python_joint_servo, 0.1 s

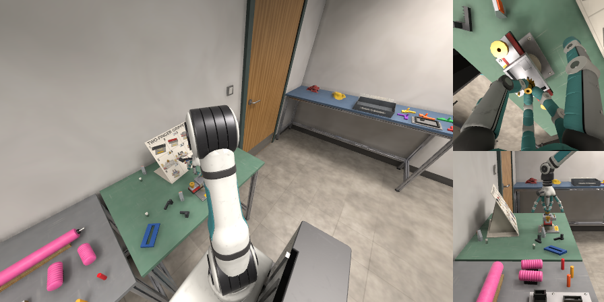R joints 35 18 110 -1 52 61, 459 -281 131, -1 -1 -100, -9 -100 1, 12, tips 0 -14 146, 89 -29 145, 8 12 147, -9 11 147, -89 -29 145. Torso joints 673. Base. Camera -7 116 771, 47 -62 -63, -80 -60 0
arm.servo_j([0.610, 0.312, 1.927, -0.010, 0.902, 1.060])
arm.gripper.move(0.012)
arm.move_thumb(0.000, -0.014, 0.146)
arm.move_index(0.089, -0.029, 0.145)
arm.move_middle(0.008, 0.012, 0.147)
arm.move_ring(-0.009, 0.011, 0.147)
arm.move_little(-0.089, -0.029, 0.145)
torso.move(0.673)
base.move(0.000, 0.000, 0.000)

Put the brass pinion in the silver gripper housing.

arm.servo_j([0.603, 0.312, 1.933, -0.024, 0.892, 1.041])
arm.gripper.move(0.000)
arm.move_thumb(0.000, -0.002, 0.139)
arm.move_middle(0.001, 0.002, 0.140)
arm.move_ring(-0.001, 0.001, 0.140)
